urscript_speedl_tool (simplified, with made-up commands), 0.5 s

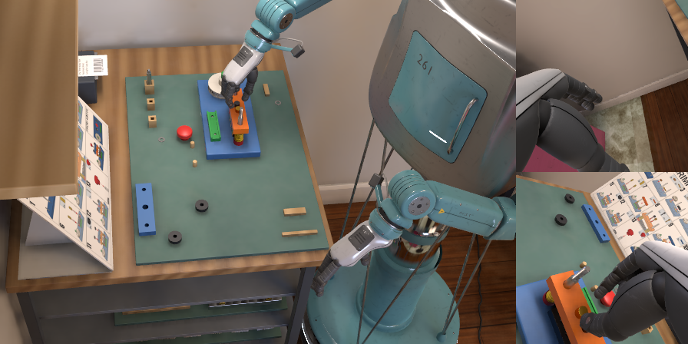R 50 1192 1240, 1 100 0, -77 1 -64, 13, tips 16 27 125, 15 66 126, 6 44 71. L 257 1184 770, 0 100 0, 84 0 55, 96, tips 15 12 123, 21 -106 124, 4 -106 125. Base. Camera 2105, 6 76 65, 100 -8 0

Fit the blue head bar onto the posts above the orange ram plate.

right: speedl(in_tool([0.000, 0.000, -0.001, 0.00, 0.00, 0.00]), a=5)
right: rq_move(178)
right: set_thumb([-0.002, -0.031, 0.004])
right: set_index([0.001, 0.031, 0.004])
right: set_middle([-0.001, 0.007, 0.047])
left: speedl(in_tool([0.000, 0.000, 0.000, 0.00, 0.00, 0.00]), a=5)
left: rq_move(0)
left: set_thumb([0.000, 0.000, 0.000])
left: set_index([0.000, 0.000, 0.000])
left: set_middle([0.000, 0.000, 0.000])
set_base([0.000, 0.000, 0.000])
